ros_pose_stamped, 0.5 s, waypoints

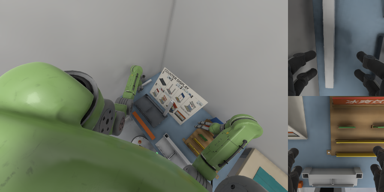R 362 -274 199, 1 1 -100, -37 -93 -1, 126, tips 18 -74 147, 18 74 147, -18 74 147, -18 -74 147. L 529 356 45, 3 5 -100, -40 -92 -6, 71, tips 19 44 147, 18 -43 147, -18 -43 147, -18 43 147. Base. Camera 90 33 842, 43 24 -87, 49 -87 0
right_pose: {position: {x: 0.3617, y: -0.2744, z: 0.1987}, orientation: {x: -0.982, y: 0.188, z: -0.006, w: 0.004}}
right_gripper: {position: 0.1261}
right_thumb: {thumb_x: 0.0184, thumb_y: -0.0738, thumb_z: 0.1467}
right_index: {index_x: 0.0184, index_y: 0.0737, index_z: 0.1467}
right_middle: {middle_x: -0.0184, middle_y: 0.0737, middle_z: 0.1467}
right_ring: {ring_x: -0.0184, ring_y: -0.0737, ring_z: 0.1467}
left_pose: {position: {x: 0.5289, y: 0.3558, z: 0.0452}, orientation: {x: -0.979, y: 0.203, z: -0.007, w: 0.029}}
left_gripper: {position: 0.0707}
left_thumb: {thumb_x: 0.0188, thumb_y: 0.0436, thumb_z: 0.1468}
left_index: {index_x: 0.0184, index_y: -0.0431, index_z: 0.1466}
left_middle: {middle_x: -0.0184, middle_y: -0.0433, middle_z: 0.1467}
left_ring: {ring_x: -0.0184, ring_y: 0.0433, ring_z: 0.1468}
base: {forward: 0.0000, left: 0.0000, turn_left: 0.000}

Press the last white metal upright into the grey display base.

right_pose: {position: {x: 0.3621, y: -0.2743, z: 0.1986}, orientation: {x: -0.982, y: 0.188, z: -0.007, w: 0.004}}
left_pose: {position: {x: 0.5237, y: 0.3559, z: 0.0150}, orientation: {x: -0.980, y: 0.198, z: -0.007, w: 0.029}}
left_gripper: {position: 0.0710}
left_thumb: {thumb_x: 0.0187, thumb_y: 0.0438, thumb_z: 0.1469}
left_index: {index_x: 0.0184, index_y: -0.0433, index_z: 0.1468}
left_middle: {middle_x: -0.0184, middle_y: -0.0432, middle_z: 0.1469}
left_ring: {ring_x: -0.0184, ring_y: 0.0438, ring_z: 0.1468}
base: {forward: 0.0001, left: 0.0000, turn_left: 0.000}
